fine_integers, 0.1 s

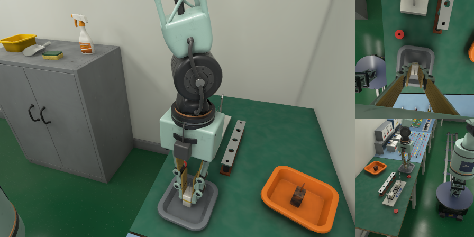R 264 -579 48, 0 0 -100, -12 -99 0, 23. Base. Camera -114 -667 543, 79 25 -56, 30 -95 0
26417,-57885,4831,-31344,1950,76,2255,0,0,0

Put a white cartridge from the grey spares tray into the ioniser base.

26416,-57884,5334,-31354,1951,64,0,-20,-4,0
